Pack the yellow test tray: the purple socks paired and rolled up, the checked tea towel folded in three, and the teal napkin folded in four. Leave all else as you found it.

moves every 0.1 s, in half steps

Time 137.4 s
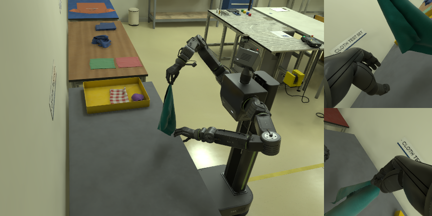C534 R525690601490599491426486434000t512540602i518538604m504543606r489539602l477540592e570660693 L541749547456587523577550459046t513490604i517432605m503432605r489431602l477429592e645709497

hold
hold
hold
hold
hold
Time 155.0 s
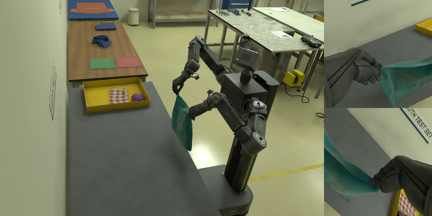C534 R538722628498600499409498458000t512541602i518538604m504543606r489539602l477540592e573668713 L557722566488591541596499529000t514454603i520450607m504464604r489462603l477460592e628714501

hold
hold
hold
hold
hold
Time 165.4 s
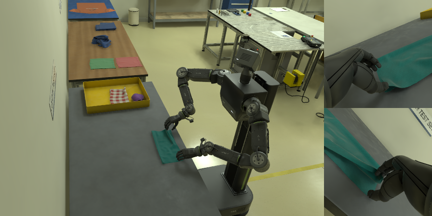C534 R532797628467594491414466461037t512514604i517564605m504564605r489565602l477567592e555728708 L548795559462586534592531525037t512485604i518436605m503435605r489436602l477434592e646749506

R503440501507472491500t500497500i500502500m500503500r500503500l500502500e508438534 L487442501482528493500t500502500i500498500m500498500r500498500l500498500
R500444485513452484500t500494500i500506500m500506500r500506500l501504500e503420523 L468448516468548487500t500506500i500494500m500494500r500494500l500494500
R500452470518436477500t500498500i500502500m500502500r500502500 L450454526459564481500t500502500i500498500m500498500r500498500l500498500
R500458459521424473500t500494500i500506500m500505500r500506500l500506499 L437460536451578477500t500507500i500494500m500494500r500494500l500496500
R501460452520416472500m500504500e490416476 L431464543449584478500
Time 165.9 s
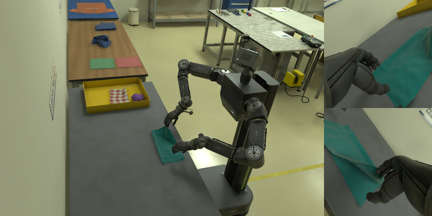C534 R532788625481598492428481433049t512509604i517570605m504570605r489571602l477573592e555713711 L542787562480595524597523488049t512491604i518430605m503430605r489430602l477428592e633737503

R503466442519412472500e482418447 L428470551451588482500
R508472431514412477500e474414415 L427478558457588486500l501500500
R510484428509420485500e472410384 L433488562470580491500
R509492429504432494500l500499500e476424379 L441498560482570495500
R506500434502442499500e479478411 L448504557492562497500
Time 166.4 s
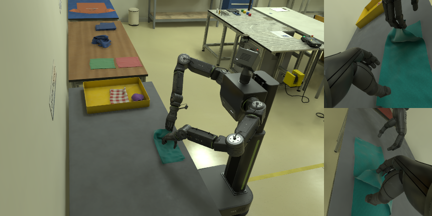C534 R535784613499600498476498403056t512505604i517573605m504574605r489574602l477575591e551697696 L529784571497600503575504434056t512495604i518427605m503426605r489426602l478426592e607727513

R509506431501444502500l500501500e479546450 L447510560495560498500
R517514423502434499500l500501500e477600466 L439514572496568500500
R522516421499430498500e479612461 L437518577497568499500
R521516432498438496500e485596454 L447516569498560501500
R518510451497454499500 L464510548501544502500
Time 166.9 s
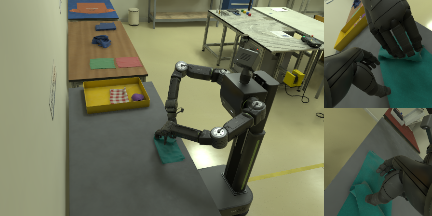C534 R537787599500600500518500402056t512505604i517574605m504574605r489574602l477576591e547709685 L517787584500600501539501408056t512495604i518427605m503426605r489426602l478426592e591731532

R513504470 L481504528501526502500
R509500485498488501500
hold
hold
hold
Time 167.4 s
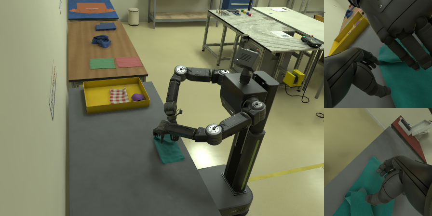C534 R538788595500600499529499404056t512505604i517574605m504574605r489574602l477576591e546714682 L514787588500600501528501404056t512495604i518427605m503426605r489426602l478426592e587733538

R502500504500510500500t501503500i500497500m500498500r500498500l500497500
R503500507498522501500t501506500i500496500r500494500l500495500
R504500514496542502500t501518499i500490500m500495500
R503500518494556502500t500504500i500495500l500496500
R506500519494556501500t500501500i500497500m500495500r500496500l500497500e508408477
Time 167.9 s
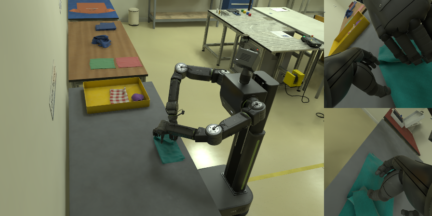C534 R538788596499600498511498401038t513517604i517566605m504569605r489569602l477570591e546707683 L514788588500600501529501404056t512495604i518427605m503426605r489426602l478426592e587733538

R512500519493546499500t500499500i500499500m500499500e504466505
R512498517493540499500t500508499i500496500m500499500e503528547
R508500514493540499500t500501500i500499500r500498500l500498500e502576571
R503504518488546503500t500509499i500494500m500496500r500497500l500497500e510606583 Le498502505
R504508524482556508500t500498501i500499500m500497500l500497500 L503498501
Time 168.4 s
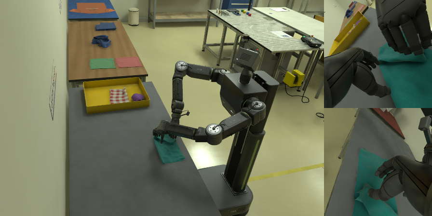C534 R539789599499600494481493402033t513519604i517563605m504567605r489565602l477566591e547710691 L514787588500600501529501404056t512495604i518427605m503426605r489426602l478426592e587733539

R506514530470562515500t500500501i500497500m500495500r500496500l500496500
R506516534459564522500m500495500
R506524534452562529500t500504499i500498500m500499500
R507532532449556533500t501515496i500492499m500497499l500499500
R505538522454548531500t500499500i501500500m500498500
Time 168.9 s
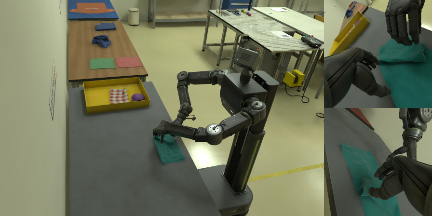C534 R540793605479594473447466423023t513524603i517558605m504561605r489561602l477562591e559740708 L514787588500600501529501404056t512495604i518427605m503426605r489426602l478426592e587733538

R503542512462536527500t500495501i500502500e565604515
R502540504474524520500e546574500
R501532497
R501520497494506507500
R501510497
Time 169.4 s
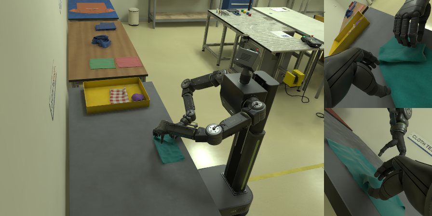C534 R539799606462584462440446440028t513519604i517560605m504559605r489561602l477562591e568755710 L514788588500600501529501404056t512495604i518427605m503426605r489426602l478426592e587733539

hold
hold
hold
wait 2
R503498497
hold
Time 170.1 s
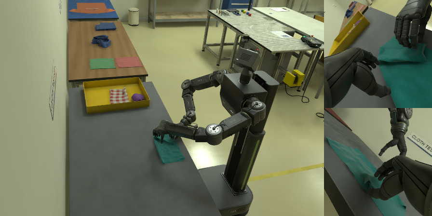C534 R539800605461584462440446441028t513519604i517560605m504559605r489561602l477562591e568755709 L514787588500600501529501404056t512495604i518427605m503426605r489426602l478426592e587733539

hold
hold
hold
R506498498498506501500
R511498495498512501500
R513498490498516501500
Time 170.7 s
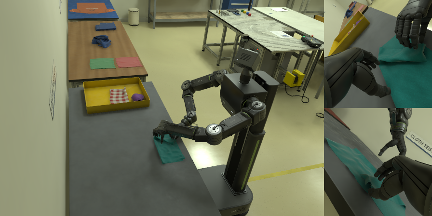C534 R540800605460584463438445443028t513519604i517560605m504559605r489561602l477562591e568756708 L514787588500600501529501404056t512495604i518427605m503426605r489426602l478426592e587733539

R512500486498516501500t500502500i500499500m500499500r500498500l500498500
R502500484500512500500t500504499
R494500485t501513497i500495499m500497499r500496500l500496500
R486496487t500502500i500497500m500497500
R483492490t500508498i500496499m500497499r500495500l500496500
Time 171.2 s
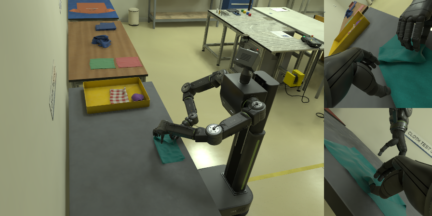C534 R539800602458584466435446447017t513526603i517556605m504556605r489556602l477558591e568760704 L514787588500600501529501404056t512495604i518427605m503426605r489426602l478426592e587733539

R485492491t499496502i500501501m500499501r500499500l500499500
R489494494t500503500i500498500m500499500r500497500l500497500
Rt501514495i500492498m500496499r500497500l500496500
R497496499t500497500i500500501m499500500r500501500l500501500
Rt499492502i500503501m500501501
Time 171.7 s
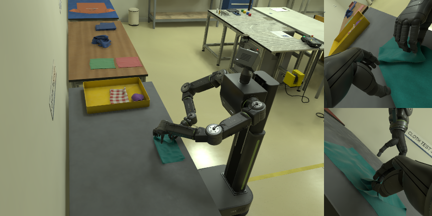C534 R537799601458584466435446447010t513531602i517553605m503554605r489554602l477556592e567759703 L514787588500600501529501404056t512495604i518427605m503426605r489426602l478426592e587733539

Rt499489503m500502501
hold
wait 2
Rt500503500i500499500m500499500r500496500l500495500
R503500501t501511497i500495499m500497499r500494500l500494500
Rt500503500i500496500m500496500r500497500l500497500
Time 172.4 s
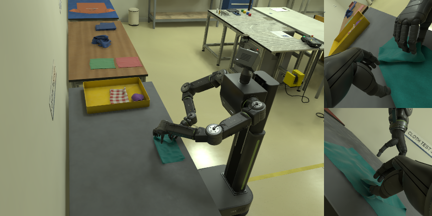C534 R537799601458584466435445447015t513527604i517554605m503554605r489552602l476554592e567759703 L514787588500600501529501404056t512495604i518427605m503426605r489426602l478426592e587733539

R504502500t501509498i500495499m500497499r500497500l500497500
R504502500t500497501i500500501m500499500l500499500
R505502502t500501500i500499500m500499500r500497500l500497500
Rt501510497i500494498m500496499r500496500l500497500
R503502503t500501501i500496500m500496500r500498500l500498500
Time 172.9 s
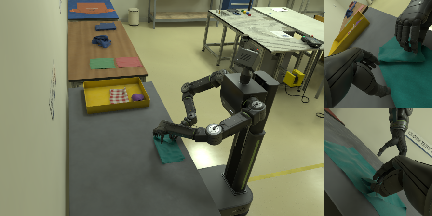C534 R537799601458584466435446447005t513533603i517549605m503550605r489548602l476550592e568759703 L514787588500600501529501404056t512495604i518427605m503426605r489426602l478426592e587733539

Rt500505498i500496499m500499499r500498500l500498500e512510502
R504500500t502516492i499489496m500496498r500497500l500497500e535534505
Rt504528483i499483492m500492496l500497500e557554506
Re576568504
Re584572499
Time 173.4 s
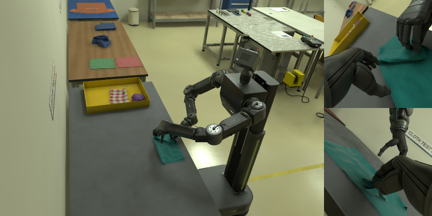C534 R538799601458584466435446447000t512540600i518546604m503546603r489544602l476546592e575766704 L514787588500600501529501404056t512495604i518427605m503426605r489426602l478426592e587733539

Rt504521488i498485493m501494498r500499500l501499500e590572492
Rt504517491i498488495m501494499e593568484
R501500502499502503500t504518490i497488495m501493498r500499500l500498500e593562478
R502502504t504521487i496486493m501491496r500498500e570544481
Rt506522486i499484492l500498500e543526488
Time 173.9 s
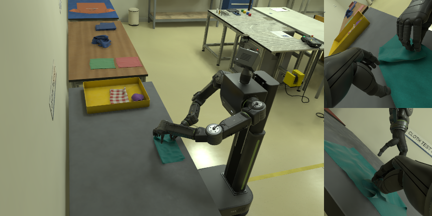C534 R538799601458584466435446447000t512542600i519544604m503547605r489543603l477544592e592779702 L514787588500600501529501404056t512495604i518427605m503426605r489426602l478426592e587733539

R502502504m501490496
R502500504500500500500i498484492
R498496505503498497500t506522486r500499500
R494486511508492492500
R485476520515486485500l500499500
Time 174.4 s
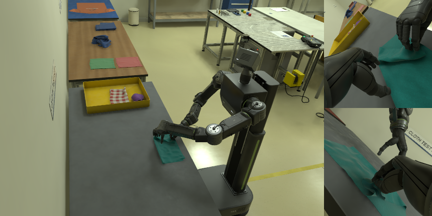C534 R537799603459585466435447446000t511542600i517544604m503547605r489541603l477543592e593779702 L514787588500600501529501404056t512495604i518427605m503426605r489426602l478426592e587733539

R473466529523476477500t506523486
R465462539528466473500i499483492
R459462546532458473500
R454466550535450474500i499482491r500499500
R451470554534446477500t506523485m501489495
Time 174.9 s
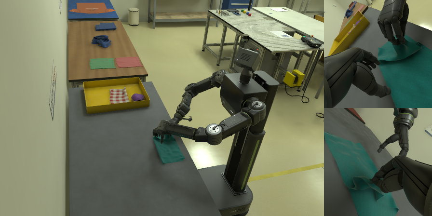C534 R531794610480595477443469424000t511543601i517544605m503547606r489541603l477542592e574761710 L514788588500600501529501404056t512495604i518427605m503426605r489426602l478426592e587733539

R457476558527442482500
R467486560518438486500
R483500562505436491500t506523485m500488494l500499500
R497514560493438499500
R504518550487448501500
